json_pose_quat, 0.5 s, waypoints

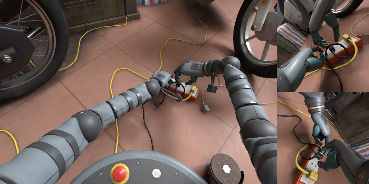R 563 -214 80, 18 4 -98, 47 87 13, 30, tips 15 24 124, 21 70 125, 4 70 125, -13 70 121, -27 72 109. L 560 -129 44, 24 -12 -96, -85 45 -26, 0, tips 33 -78 94, 28 -109 121, 5 -40 64, -10 -38 59, -22 -38 55. Camera 124 -1 640, 56 0 -83, -1 -100 0
{"right": {"position": [0.563, -0.214, 0.080], "rotation": [0.084, 0.248, 0.964, 0.044], "gripper": 0.030, "thumb": [0.015, 0.024, 0.124], "index": [0.021, 0.070, 0.125], "middle": [0.004, 0.070, 0.125], "ring": [-0.013, 0.070, 0.121], "little": [-0.027, 0.072, 0.109]}, "left": {"position": [0.560, -0.129, 0.044], "rotation": [0.071, -0.510, 0.850, -0.113], "gripper": 0.000, "thumb": [0.033, -0.078, 0.094], "index": [0.028, -0.109, 0.121], "middle": [0.005, -0.040, 0.064], "ring": [-0.010, -0.038, 0.059], "little": [-0.022, -0.038, 0.055]}}

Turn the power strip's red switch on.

{"right": {"position": [0.558, -0.223, 0.066], "rotation": [0.080, 0.248, 0.961, 0.089], "index": [0.021, 0.069, 0.125], "middle": [0.004, 0.069, 0.125], "little": [-0.028, 0.072, 0.109]}, "left": {"position": [0.560, -0.136, 0.028], "rotation": [0.071, -0.511, 0.849, -0.113], "thumb": [0.033, -0.078, 0.095], "index": [0.029, -0.109, 0.122], "ring": [-0.009, -0.038, 0.059], "little": [-0.021, -0.038, 0.055]}}
